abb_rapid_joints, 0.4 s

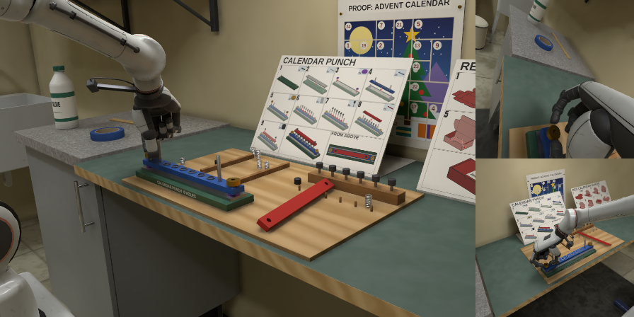R joints -17 -2 117 25 44 -70, 530 242 917, 2 2 -100, 62 78 3, 13, tips 15 41 154, 34 88 156, 9 62 100, -14 58 88, -31 58 80. Torso joints 363. Base. Camera -57 -750 1229, 63 72 -28, 74 -67 -5
MoveAbsJ [-16.5,-2.3,116.7,24.6,43.8,-70.2], vmax, fine, tool0;
g_MoveTo 13.2;
Set_thumb [15.5,40.9,154.3];
Set_index [34.0,88.4,156.1];
Set_middle [9.3,62.4,99.7];
Set_ring [-14.0,58.0,88.5];
Set_little [-30.9,58.1,79.7];
Set_torso [362.6];
Set_base [0.0,0.0,0.0];

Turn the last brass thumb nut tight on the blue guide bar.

g_MoveTo 0.0;
Set_thumb [13.7,54.7,153.0];
Set_index [35.8,75.9,154.1];
Set_middle [9.3,62.4,99.0];
Set_ring [-14.0,58.0,88.6];
Set_little [-30.5,58.2,79.7];
Set_base [0.1,0.0,0.0];
